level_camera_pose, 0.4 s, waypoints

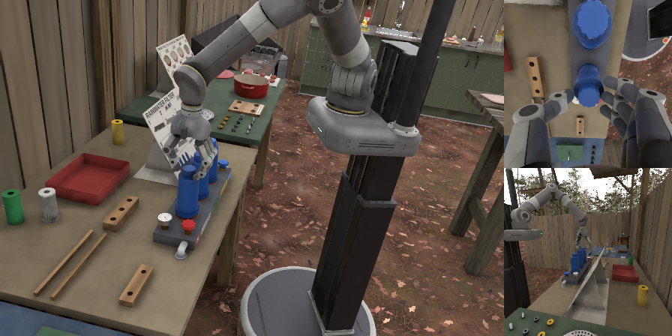R -119 601 1055, 0 100 0, 98 0 -20, 49, tips 0 -38 176, 30 35 178, 0 35 178, -30 35 178. Base. Camera 813, 6 48 87, 99 -12 0
R470650514500600500598500480049t500500500i500500500m500500500r500500500 B500500500

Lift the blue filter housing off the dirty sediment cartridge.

R470650514500600500598500480023t500509499i500494500m500494499r500494500
